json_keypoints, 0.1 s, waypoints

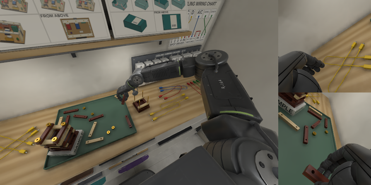R 528 -110 118, 0 0 -100, 53 85 0, 11, tips 13 27 104, 20 50 105, 6 51 105, -9 34 48, -18 34 43. L 401 520 203, 0 0 -100, -97 -26 0, 81, tips 13 10 103, 18 -89 104, 3 -90 105, -11 -90 102, -24 -88 86. Base. Head -25 44. Camera 127 -34 564, 65 -30 -69, -42 -91 0
{"right": {"points": [527.8, -110.0, 238.4, 519.9, -123.6, 118.4, 536.1, -97.2, 118.4], "thumb": [12.6, 27.2, 104.0], "index": [19.7, 50.5, 105.5], "middle": [5.6, 51.1, 104.7], "ring": [-8.6, 34.4, 47.6], "little": [-17.8, 33.8, 43.4]}, "left": {"points": [401.2, 520.2, 323.2, 352.7, 507.3, 203.2, 450.0, 533.1, 203.3], "thumb": [12.7, 10.4, 103.3], "index": [17.7, -89.0, 104.2], "middle": [3.3, -89.5, 105.2], "ring": [-10.5, -90.1, 102.1], "little": [-23.6, -87.9, 85.7]}, "base": [0.0, 0.0, 0.000], "head": [-0.435, 0.767]}

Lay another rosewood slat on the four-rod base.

{"right": {"points": [510.9, -146.1, 253.8, 507.5, -155.9, 133.9, 512.5, -136.6, 133.8], "thumb": [14.7, 44.3, 97.9], "index": [18.2, 40.9, 102.2], "middle": [5.0, 43.4, 101.4], "ring": [-8.8, 34.6, 47.2], "little": [-17.4, 33.8, 43.4]}, "left": {"points": [401.8, 519.9, 323.3, 352.8, 507.5, 203.4, 450.2, 532.6, 203.2], "thumb": [12.6, 10.3, 103.3]}, "base": [0.0, -0.6, 0.000], "head": [-0.427, 0.765]}
